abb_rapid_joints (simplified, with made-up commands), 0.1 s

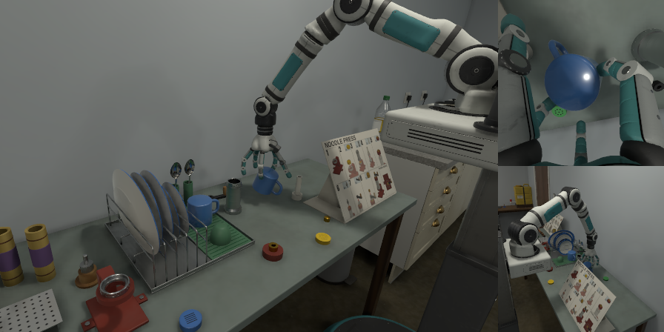R joints -20 59 89 0 36 1, 586 194 119, -5 -2 -100, 95 32 -6, 156, tips 0 -106 139, 44 -13 148, 45 61 147, -44 61 147, -46 -14 148. Torso joints 874. Base. Camera -154 950 552, 69 -63 -37, -66 -75 6
MoveAbsJ [-20.1,58.6,88.8,0.3,35.7,1.4], v10, fine, tool0;
g_MoveTo 156.0;
Set_thumb [0.0,-106.5,138.7];
Set_index [44.5,-13.4,148.0];
Set_middle [44.6,61.5,146.6];
Set_ring [-44.3,61.2,146.7];
Set_little [-45.9,-13.7,148.2];
Set_torso [874.4];
Set_base [0.0,0.0,0.0];

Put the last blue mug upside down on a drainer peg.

MoveAbsJ [-21.7,53.4,93.4,0.5,34.4,-1.1], v300, fine, tool0;
Set_thumb [0.0,-106.4,138.8];
Set_index [34.6,-12.3,146.0];
Set_middle [44.7,61.1,146.6];
Set_ring [-44.7,61.3,146.7];
Set_little [-37.2,-12.4,146.7];
Set_base [0.0,0.2,0.0];
